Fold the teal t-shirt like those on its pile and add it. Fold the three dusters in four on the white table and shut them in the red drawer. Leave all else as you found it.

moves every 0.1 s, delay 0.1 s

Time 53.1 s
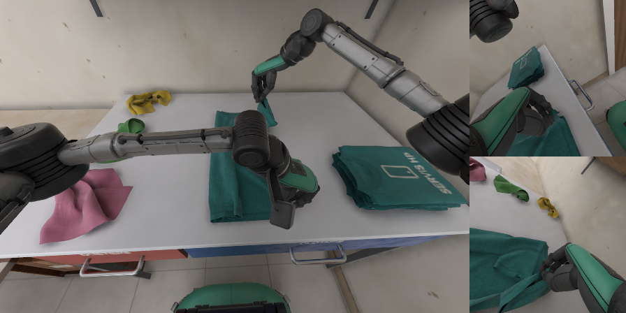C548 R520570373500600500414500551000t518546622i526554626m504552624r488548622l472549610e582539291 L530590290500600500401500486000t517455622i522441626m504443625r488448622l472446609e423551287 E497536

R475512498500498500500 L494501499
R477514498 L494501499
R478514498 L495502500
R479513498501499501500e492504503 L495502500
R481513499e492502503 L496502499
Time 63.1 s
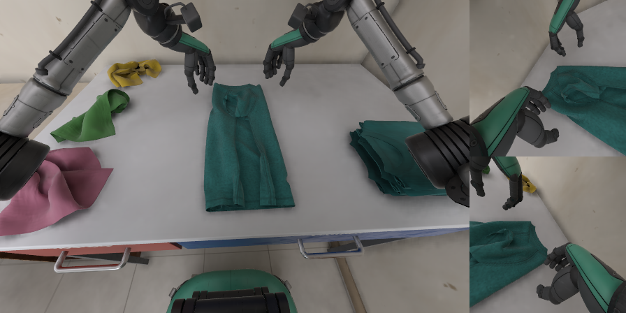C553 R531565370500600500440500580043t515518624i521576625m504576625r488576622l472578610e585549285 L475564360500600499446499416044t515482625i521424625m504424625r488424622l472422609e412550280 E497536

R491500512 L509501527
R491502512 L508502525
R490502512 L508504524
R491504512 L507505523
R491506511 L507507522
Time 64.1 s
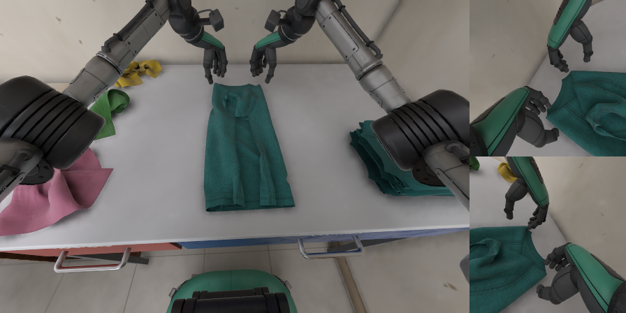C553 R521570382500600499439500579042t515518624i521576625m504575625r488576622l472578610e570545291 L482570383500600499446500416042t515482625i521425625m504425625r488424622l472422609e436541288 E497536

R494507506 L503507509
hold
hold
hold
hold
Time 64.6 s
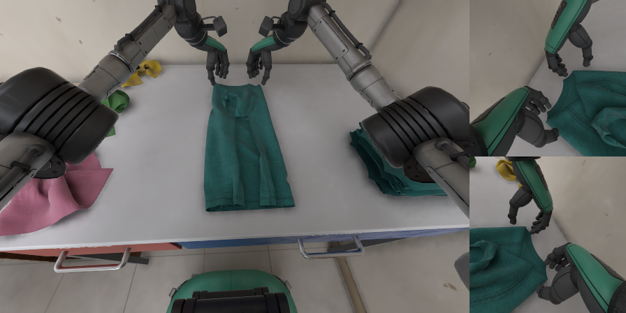C553 R519572385500600500439500579042t515518624i521576625m504575625r488576622l472578610e566545292 L483572386500600500446500416042t515482625i521425625m504425625r488424622l472422609e442539289 E497536

R500505500 L500506499
R499511500 L500511499
R499515500 L500514500
R499513500 L501512500
R500511500 L501511500
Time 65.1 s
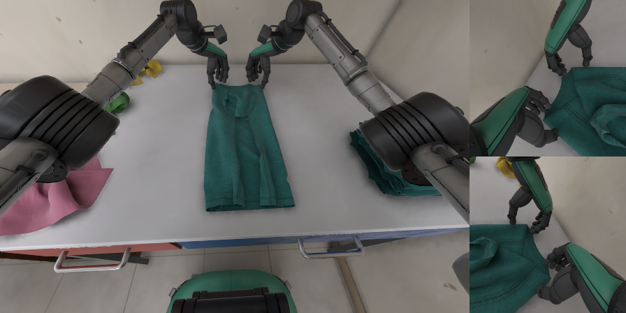C553 R519576385500600500439500579042t515518624i521576625m504575625r488576622l472578610e567547292 L483576386500600500447500415042t515482625i521425625m504425625r488424622l472422609e441541288 E497536

R500509500 L500509499
R500508500 L500508499
R500507500 L500506500
L500504500
R500503500 L500504500
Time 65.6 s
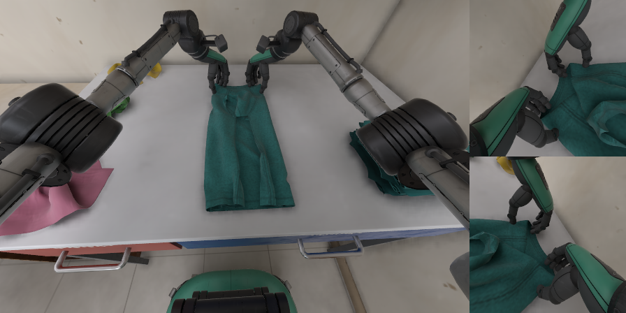C553 R519580385500600500439500579042t515518624i521576625m504575625r488576622l472578610e566549291 L483580386500600500446500416042t515482624i521425625m504425625r488424622l472422609e441543288 E497536

hold
Rt500502500i500498500m500499500r500498500l500499500 L500504501t500498500i500502500m500502500r500502500l501502500
Rt501504500r500493500l500494500 Lt500496500m500501500r500506500l501506500
Rt501509499i500495499m500497499 Lt501491499i500504500m500502500
Rt501511498i500495499m500497499l500495500 Lt501487498i500505499m500503499r500505500l500504500
Rt501511498i500495499m500496499r500497500l500497500 L500504501500500500500t501487498i500505499m500504499l500503500
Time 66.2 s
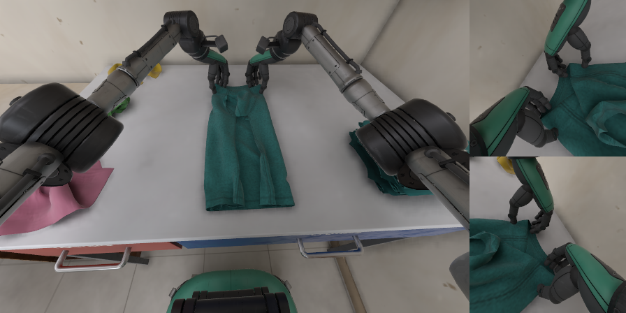C553 R519581385500600500439500579037t515521624i521573625m504574625r488571622l472573610e566549292 L483580386500600500446500416038t515480624i521427625m504426625r488429622l473427609e442543289 E497536

Ri500496500m500497500l500497500 Li500504499m500504499r500503500l500503500
Rt500505499i500496500m500497500r500497500l501497500 Li500503500m500503500r500503500l500503500
Rt500503500m500497500r500497500l501497500 Lt500499500r500503500l500503500
Rt500503500i500498500r500497500l500497500 L499503501t500498500i500502500m500502500r500503500l500503500
Ri500498500m500498500r500497500l500497500 Lm500502500
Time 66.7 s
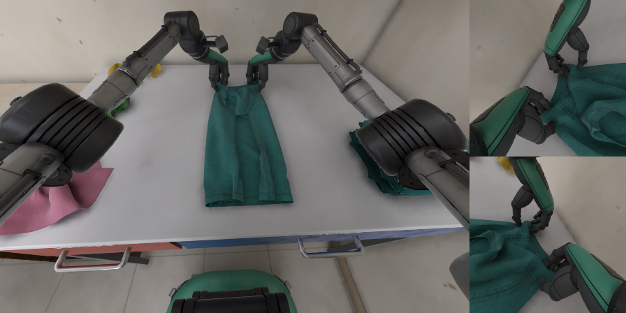C553 R519581385500600500439500579020t516532622i521566625m504568624r488566622l473568610e566549291 L484580386500600500446500416021t515468622i521433624m504431624r488434622l473432609e442543289 E497536

Rt500502500i500498500m500498500 Lt500497500i500502500m500502500r500502500l500502500
Rt500502500i500498500m500498500r500498500l500498500 Lt500495499i500503500m500503500
Rt500504500i500497500m500497500r500498500l500498500 Lt501493499i500505500m500503500r500502500l500502500
Rt500505499i500497499m500497500r500497500l500498500 Lt501492498i499505499m500504500r500502500l500502500
Rt500506499i500496499m500496500l500498500 Lt501492498i499506499m500504500r500503500l500503500
Rt500506498i500496499r500497499l500497500 Lm500504500r500503500l500503500
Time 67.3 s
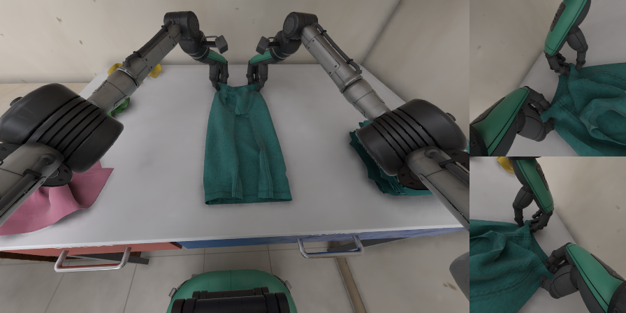C553 R519581385500600500439500579011t516536622i521562624m504564625r488562622l472564610e566549291 L484580386500600500446500416008t516461621i521439624m504436624r488437622l473435609e442543288 E497536

Rt500506498i500496499m500497499 Li500504499
Rt500506498i500496499m500497499r500498500l500498500 Lt500496499i500504499m500503500r500503500l500502500
Rt500506498i500496499m500497499r500498500 Lt500494498i500505498l500502500
Rt500508497i500495499m500497499l500499500 Lt500493498i500505499m500503500
Rt501511496i500493498m500496499r500498500l500499500 Lt500490496i500507498m500504499r500502500l500502500
Rt501513495i499492498m500495499l500498500 Lt501487495i500509498
Rt501516493i499491497m500495499r500498500 Lt501484493i500511496m501505498
Rt502518492i499489496m501494498r500498500l500498500 Lt501482492i499512496m501506498r500502499l500501500
Rt502519492i500488496m501494498r500498500l500498500 Lt502481492i499513496l500502500
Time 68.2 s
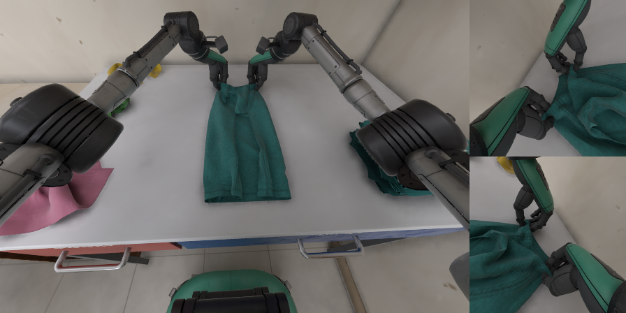C553 R519581385500600500439500579001t516542621i520558624m504558624r487557622l472559610e566549291 L484580386500600500446500416002t517458621i521441624m504441624r488442622l472441609e442543288 E497536

Rt502520491i500487496m501494498r500498500 Lt502480491i499513495m500507498
Ri499486495m500493498r500498500l500498500 Lt502480490i500515494r500502500
Rt502521489i499485494m500492497r500497500 Lt502479490m500508497r500503500l500502500
Rt502522489i499485494l500498500
hold
Rr500498499 Li498516494m500508497
Ri499484494m500492497
Rt502523489 Lt501478490
Rl500499500 Lm501508497r500501500l500501500
Rr500498500 Lt502478489i499517493m501509497
Rt502524488i497483493m501492496l500498500 Lt502477489r500502500
hold
